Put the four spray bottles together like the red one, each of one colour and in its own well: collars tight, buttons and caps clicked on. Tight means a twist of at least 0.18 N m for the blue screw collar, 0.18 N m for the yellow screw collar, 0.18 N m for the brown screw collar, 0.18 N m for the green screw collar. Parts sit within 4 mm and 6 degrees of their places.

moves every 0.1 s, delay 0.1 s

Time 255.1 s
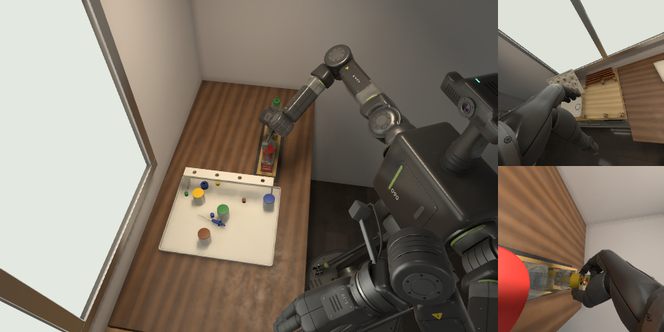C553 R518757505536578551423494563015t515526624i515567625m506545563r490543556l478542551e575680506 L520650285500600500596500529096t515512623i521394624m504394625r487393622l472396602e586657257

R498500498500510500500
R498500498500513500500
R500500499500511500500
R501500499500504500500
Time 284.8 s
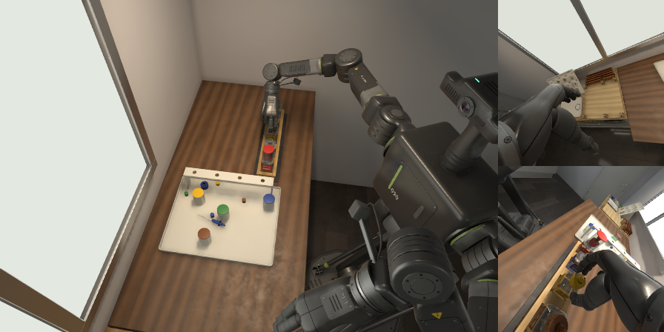C553 R518758506499600500514500401044t515517624i524576625m507576625r490540565l479539559e579684507 L520650285500600500596500529096t515512623i521394624m504394625r487393622l472396602e586657256

R501499498501441499500t500502500i500498500m500498500
R501500499501442499500t500505500i500496500m500495500
R501500500501444499500i500496500
R501500500501462499500t500504500i500496500m500495500
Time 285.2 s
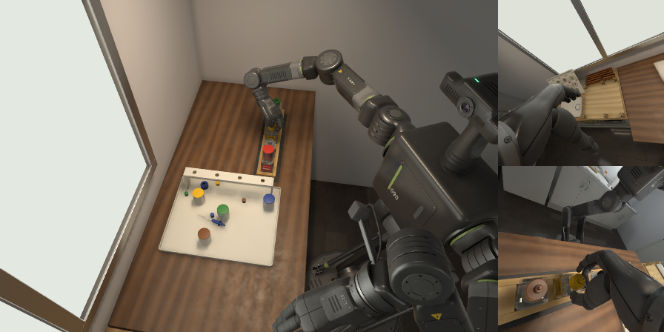C553 R518758506499600499582500443036t515521624i524573625m507572625r490540566l479539559e564683502 L520650284501600500596500529096t515512623i521394624m504394625r487393622l472396602e586657256

R501499500501483499500t500503500i500496500m500495500
R501499500501496500500t500503500i500496500m500495500
Rt500504500i500496500m500495500
Rt500504500i500496500m499500500
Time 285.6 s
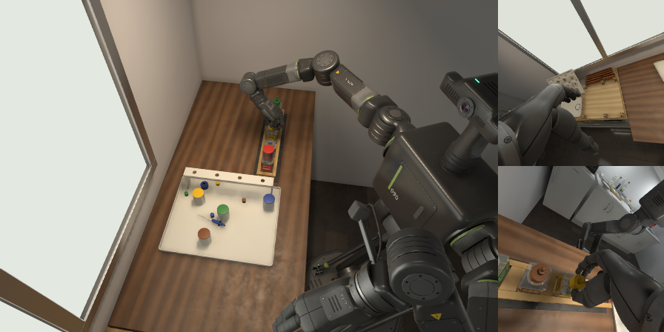C553 R518758506500600500590500456028t515524624i524568625m507567625r490540566l479539559e563683501 L520650285500600500596500529096t515512623i521394624m504394625r487393622l472396602e586657256

Rt500499500i500496500m500501500
Rt500501500i499500500m500499500
Rt500507499i499498500m500495499
Rt501514497i499496499m500493498r500500497l500500497
Rt501517496i499493498m500492497
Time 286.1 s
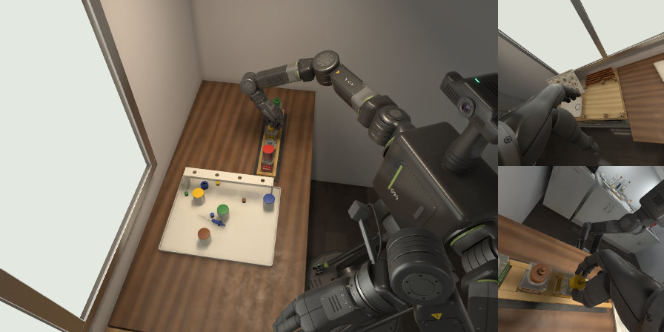C553 R518758506500600500590500456026t515525624i524566625m506567625r490540566l479539559e563683501 L520650285500600500596500529096t515512623i521394624m504394625r487393622l472396602e586657256

R501500499t501515496r500500497l501500497
Rt501516496i499492498m499490497r500500497l501501498
R501499499l501501498
Rr500500497l500500498
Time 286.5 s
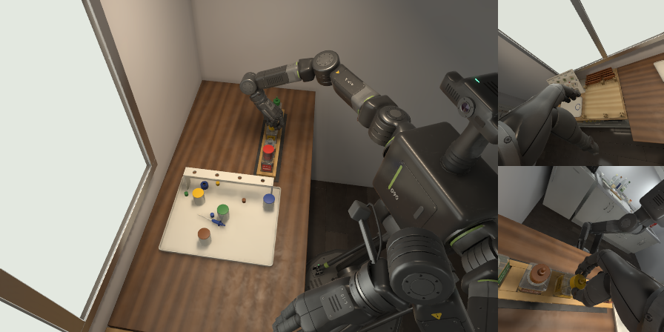C553 R518759506500600500590500456024t515527624i524566625m506567625r490540561l479540555e563683501 L520650285500600500596500529096t515512623i521394624m504394625r487393622l472396602e586657256

Rm500491497l500500498
Rr500501497l500500498
R501499499500510500500
R501500499500532500500l500501498
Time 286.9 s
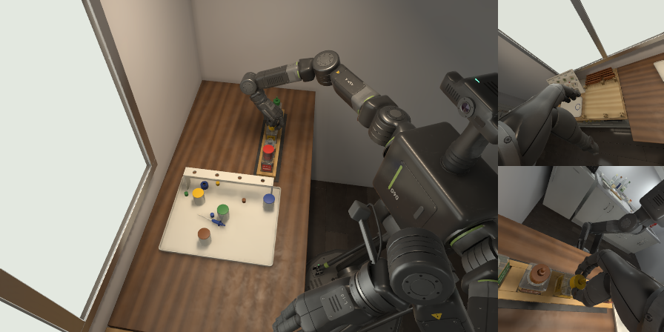C553 R518758506500600500588500452024t515526624i524565625m506566626r490541558l479540553e563683502 L520650284500600500596500529096t515512623i521394624m504394625r487393622l472396602e586657256

R501500500500550500500
R501499500500558500500i499493498r499501499
R501499500500559500500e539503513
R501500500500560500500e550507514 Le498501501
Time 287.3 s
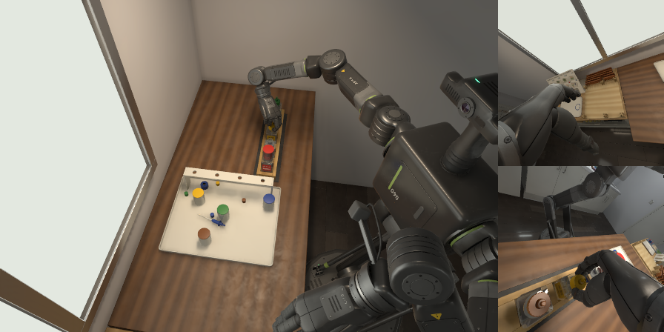C553 R518759506501600500530500404024t514526624i524565625m506566626r490541557l478541551e574683506 L520650285500600500596500529096t515512623i521394624m504394625r487393622l472396602e586657257

R501500500500558501500r500502499l500501500
R500500499500558501500
R501500500500558501500
R501500500500559501500
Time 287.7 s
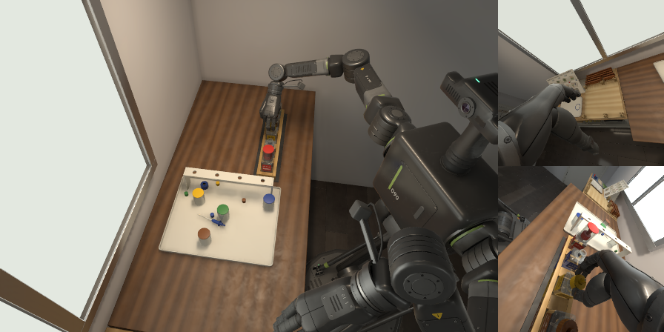C553 R518759506501600500449501414024t514526624i524565625m506566626r490543556l478542551e597686509 L521650285500600500596500529096t515512623i521394624m504394625r487393622l472396602e586657257

R501500500500554501500t501509498i499496499m500495498e546493498
R500500500500545501500t500501500i500499500m500499500
R500500500500538501500t500499500i500501500m500501500
R500500499501532500500t500499500i500502500m500501500
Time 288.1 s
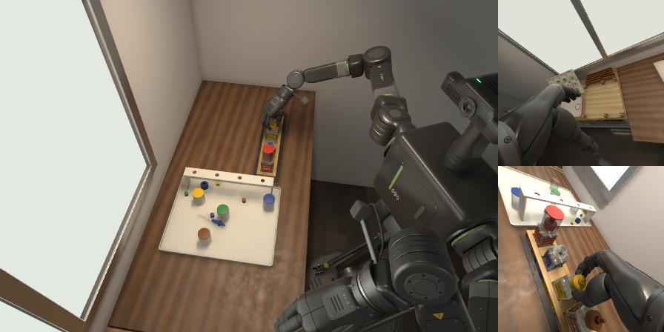C553 R518759506500600500407500464027t514525625i524566625m507568626r490543556l478542551e610680509 L521650285500600500596500529096t515512623i521394624m504394625r487393622l472396602e586657257

R499499498500522500500t500498500i500502500m500502500
R499499497500508501500t500498500i500503500m500502500
R499499499500491500500t501493500i500508500m500508500r500499502l500499501
R500499500500477500500r500498506l501498505
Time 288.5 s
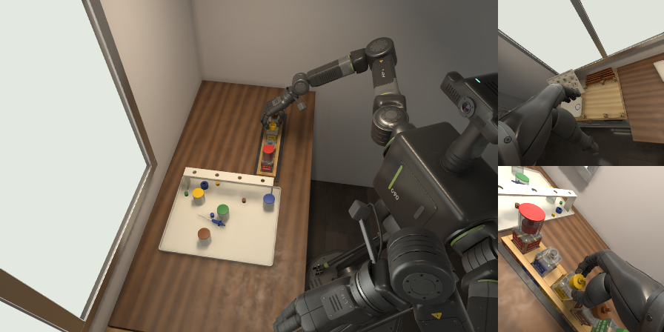C553 R518759506500600500402501478034t514522625i524571625m507572626r490543556l478542551e610676509 L520650285500600500596500529096t515512623i521394624m504394625r487393622l472396602e586657257

R500499499500469500500i500505500r500499504l500499503
R500499498500464500500r500497504l501499505
R499499498500454500500r500498504l500499504
R499498498500445500500
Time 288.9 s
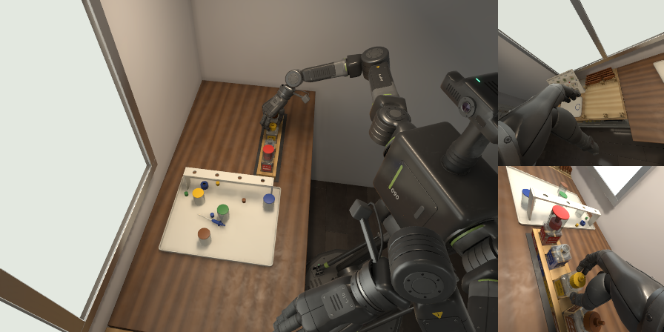C553 R519759506500600500427500432044t515517625i524576625m507577626r490539563l478540557e604685509 L521649285500600500596500529096t515512623i521394624m504394625r487393622l472396602e586657257

R499498498500442500500
R499499499500442500500r500501502l501500501
R499499499500442500500
R500499499501441499500
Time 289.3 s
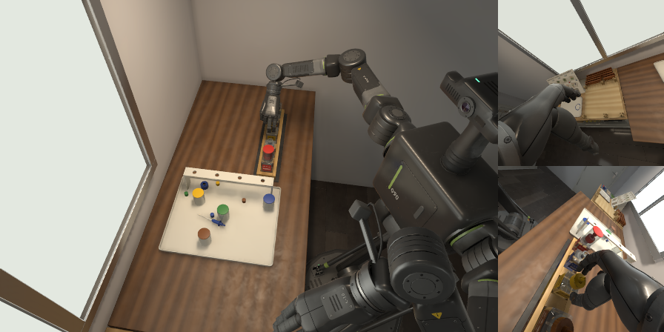C553 R518759506499600500501500400044t515517625i524576625m507577626r490540565l479540559e582685508 L520650285500600500596500529096t515512623i521394624m504394625r487393622l472396602e586657257

R500499499501441499500
R500499499501441499500t500505500i500496500m500494499
R501500499501441499500i500495500
R502500499501450499500t500505500i500495500m500494500
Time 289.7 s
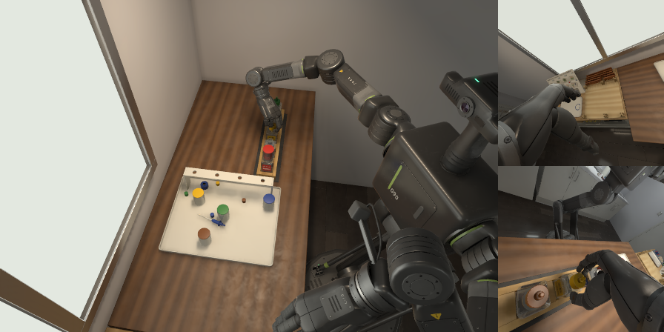C553 R518759506499600499575500434037t515521625i524573625m507572625r490540566l479540559e565683502 L520650284500600500596500529096t515512623i521394624m504394625r487393622l472396602e586657257

R501500500501471499500t500505500i500495500m500495500
R501499500501489500500t500504500i500495500m500495500
R501499500501498500500t500505500i500495500m500495500
Rt500501500i500495500m499500500
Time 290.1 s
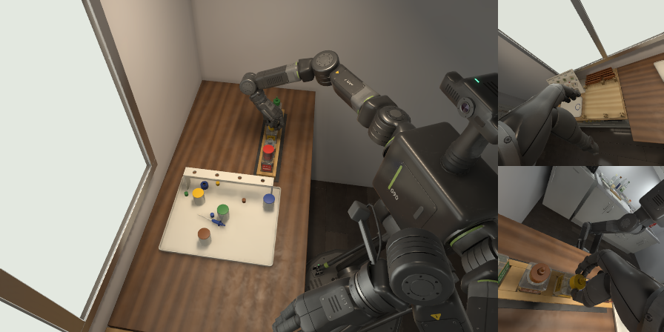C553 R518759506500600500590500456027t515524625i524567626m507567626r490540566l479540559e563683501 L520650285501600500596500529096t515512623i521394624m504394625r487393622l472396602e586657257

Rt500503499i499499499m500499499
Rt501510498i499497499m500496499r500500499l500500499
Rt501513497i499496499m500494498r500500497l500500497
Ri499494499
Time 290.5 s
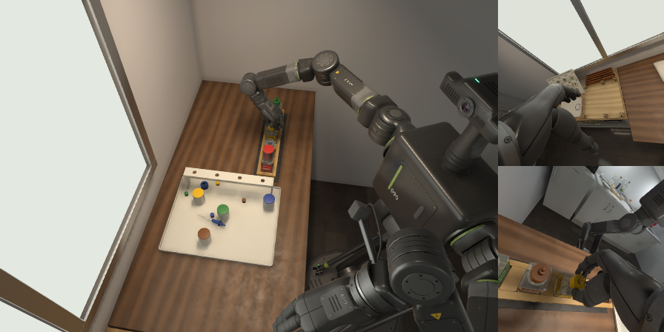C553 R518759506500600500590500456026t515526624i524567625m506567625r490540564l479540558e563683501 L520650285500600500596500529096t515512623i521394624m504394625r487393622l472396602e586657257

Ri499493498m500493498r500500497l501500497
R501499499500509500500t501512497r500500497
R501499499500530500500l501501498
R501499500500548500500t502513497r500500497l500500498
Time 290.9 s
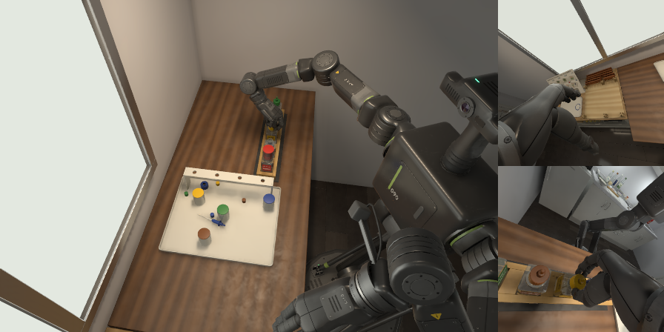C553 R518759506500600500580500440025t514526624i524566625m507566625r490540561l479540555e564683502 L520650284501600500596500529096t515512623i521394624m504394625r487393622l472396602e586657257

R501499500500556501500t502514497l500500498
R501499500500558501500t502515496i499492498m499492497r500501497l500500498
R501499500500559501500t503516496l500501498e549507515 Le500500500
R501499500500558500500
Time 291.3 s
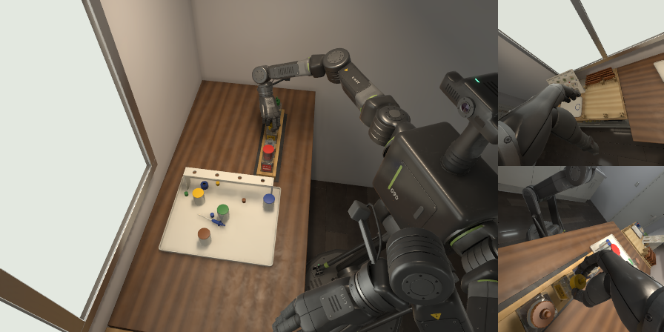C553 R518759506500600501511501401025t515526624i524566625m506566625r490541558l479540552e578684507 L520650285500600500596500529096t515512623i521394624m504394625r487393622l472396602e586657257

R501500498499559501500r499501499l500501499
R501500499500558501500
R501499499500558501500
R500499499500555501500t501510498i499495499m500495499e546492499
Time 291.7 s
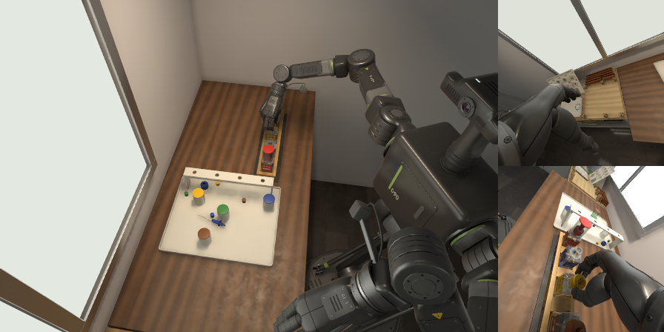C553 R518759506501600500434501425025t515526624i524566625m506566625r490541557l478541551e602685509 L521650285500600500596500529096t515512623i521394624m504394625r487393622l472396602e586657257

R500499499500545501500t500502500i500499500m500499500
R500499499501538501500t500499500i500501500m500501500
R500500499501533500500t500499500i500502500m500501500
R499499498500523501500t500498500i500502500m500502500
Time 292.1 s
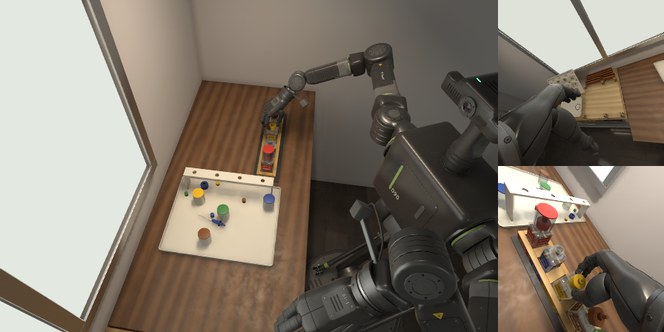C553 R518759506501600501403501474028t515524625i524568625m506568626r490541557l478541551e610677509 L521650285500600500596500529096t515512623i521394624m504394625r487393622l472396602e586657257

Rt500498500i500503500m500502500
R500499499500493500500t500493500i500507500m500507500r500500502l500499502
R501499500500478499500m500507500r500500504l501498503
R500499499500470500500r500499503l501498505
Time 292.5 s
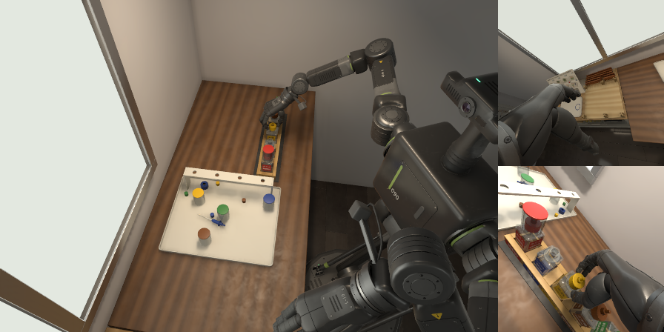C553 R518759506501600500405501469040t515519625i524574625m506574626r490541559l478540553e610678509 L520650285500600500596500529096t515512623i521394624m504394625r487393622l472396602e586657257

R499499498500464500500i500502500r500499506l500500503
R499499498500455500500l500500502
R499498498500447500500r500500504l500500502
R499498499500443500500
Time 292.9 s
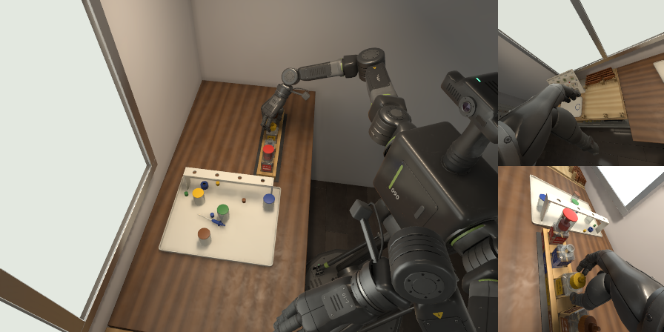C553 R518759506500600500440500420044t515517625i524576625m506576626r490540565l478539557e600686509 L521650285500600500596500529096t515512623i521394624m504394625r487393622l472396602e586657257

R499498499500441500500l500500502
R500499499500441500500r500500501
R500499499501441499500l501500501
R501499499501441499500
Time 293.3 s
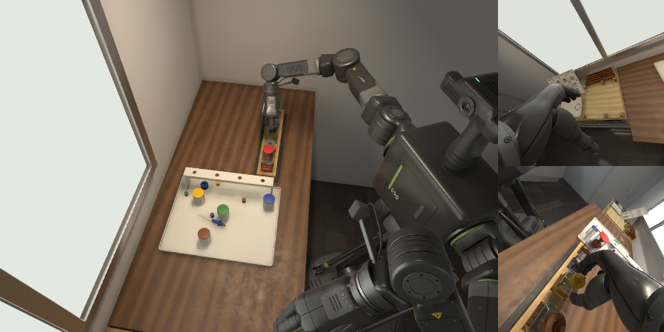C553 R518759506499600500520500402044t515517625i524576625m506576626r490540566l478539559e577684507 L520650285500600500596500529096t515512623i521394624m504394625r487393622l472396602e586657256

R501499499501441499500t500505500i500496500m500495500
R501500499501442499500t500506500i500495500m500494500
R501500499501449499500t500506500i500495500m500494500
R501500499501468499500t500505500i500495500m500494500
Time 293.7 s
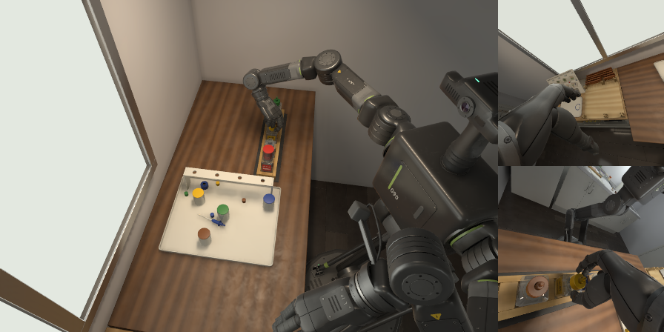C553 R518759506499600499584500446033t515522625i524571625m506570626r490540566l479539559e564682502 L520650284501600500596500529096t515512623i521394624m504394625r487393622l472396602e586657256

R501500500501487499500t500505500i500495500m500494500
Rt500505500i500495500m500494500
Rt500501500i500494500m500499500
Rt500504499i499499500m500498499
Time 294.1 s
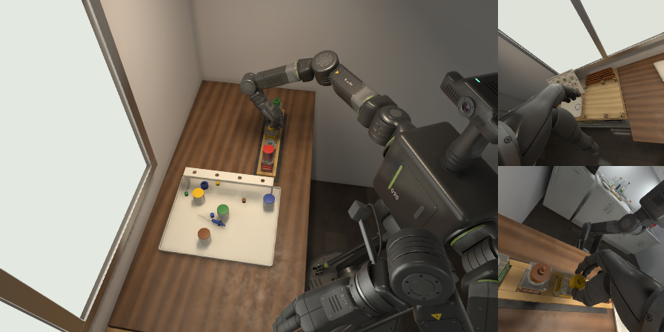C553 R518759506500600500590499456026t515525625i524566626m506566626r490540566l479539559e562682501 L520650284500600500596500529096t515512623i521394624m504394625r487393622l472396602e586657257

Rt501510498i499497499m500495498r500500498l500500499
Rt502515496i499495498m500493497r500500497l500500497
Rt501513497r500500497
R501499499500507501500t501512497r500500497l501501498
R501499499500528501500t501511497r500500497l501501498
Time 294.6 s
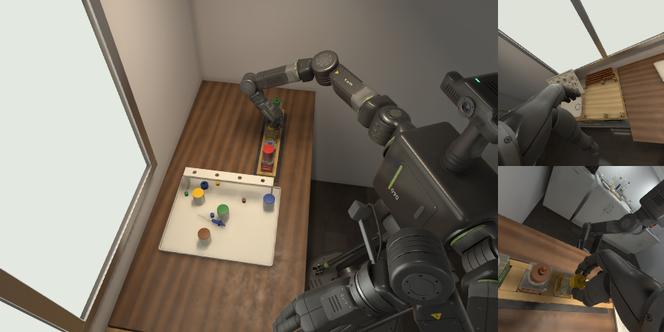C553 R518759506500600500590500456024t515527624i524567625m506566625r490540563l479540556e563683501 L520650285500600500596500529096t515512623i521394624m504394625r487393622l472396602e586657257

R501499500500548500500r500500497l501501498
R501499500500557500500t502513497r500500497l500500498
R501499500500559500500t502515496i499494498m499492497r500501497l500500498
R501499500500559500500t502516496i499493498m499491497l500500498e549507515 Le500500500
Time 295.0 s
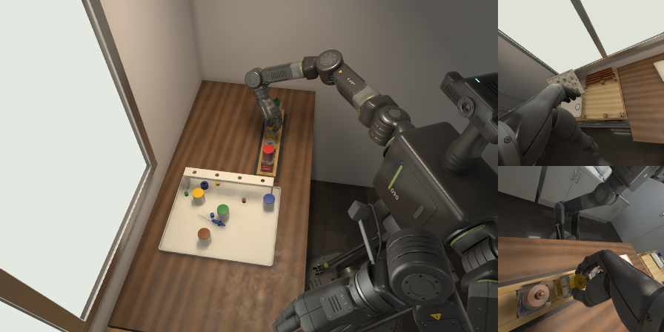C553 R518759506500600500544500410024t514527624i524566625m506566625r490540560l479540554e572683505 L520650285501600500596500529096t515512623i521394624m504394625r487393622l472396602e586657257

R501499500500559500500r500501498l500501498
R501499498500559501500r500501498
R501499499500559501500l500501499
R501499499500559501500
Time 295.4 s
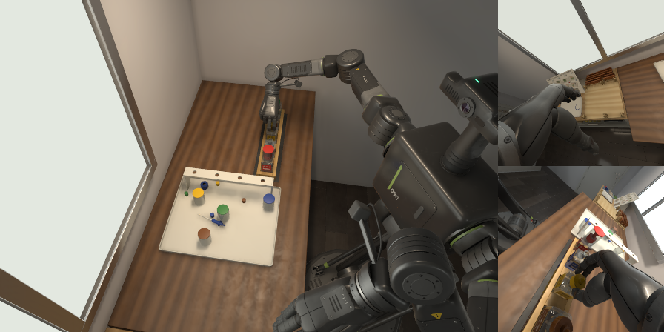C553 R518759506501600501462501407024t514527624i524566625m506566625r490542557l478541552e596686509 L520650285500600500596500529096t515512623i521394624m504394625r487393622l472396602e586657257

R500499499500556501500t501510497i499495499m500494498
R500499499500547501500t500502500i500499500m500499500
R500499499500538501500t500499500i500501500m500501500
R500499499501534501500t500499500i500502500m500502500
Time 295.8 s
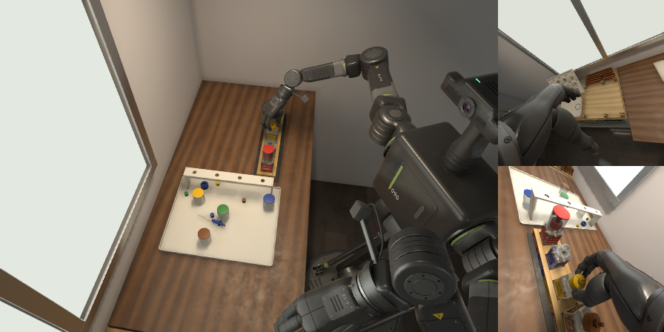C553 R518759506501600500410501456026t514526625i524567625m506566626r490542557l478542551e609680509 L521650284500600500596500529096t515512623i521394624m504394625r487393622l472396602e586657257

R499499498500524501500t500499500i500502500m500502500
R499498497500511501500t501498500i500502500m500502500
R499498499500495500500t501494500i500506500m500507500r500499502l500499502
R500499500500479499500t501493500i500507500m500508500r500497503l500499503
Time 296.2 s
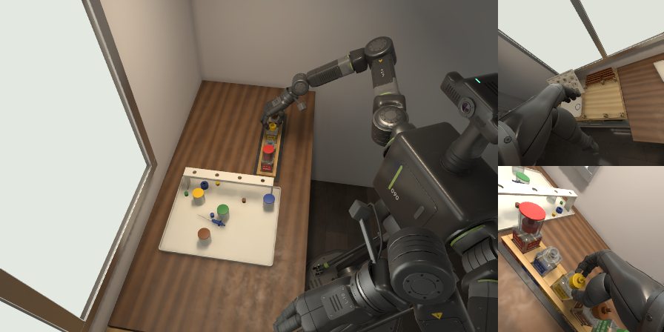C553 R518759506500600500402500482031t514524625i524570625m506569626r490542557l478542551e609674509 L520650285500600500596500529096t515512623i521394624m504394625r487393622l472396602e586657257

R500499499500470500500i499505500r500499506l500499504
R500499498500466500500r500500504l500500503
R500499498500456500500r500500503l501498505
R499499498500447500500r500500502l501498503
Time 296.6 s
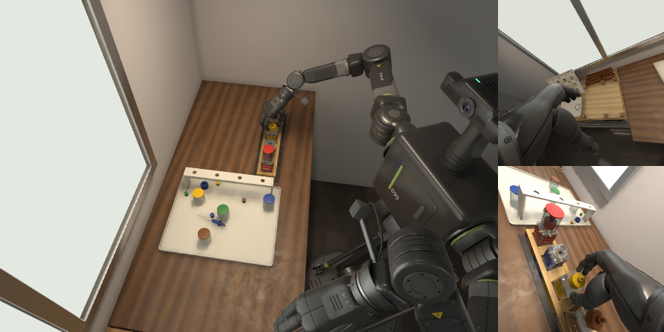C553 R518760506500600500418500442043t515518625i524576625m506577626r490540562l478541556e605684509 L521649285500600500596500529096t515512623i521394624m504394625r487393622l472396602e586657257

R498498499500442500500r500500502l501499503
R499499499500442500500r500500502
R500499499500441499500
R500499499501441499500r500501501
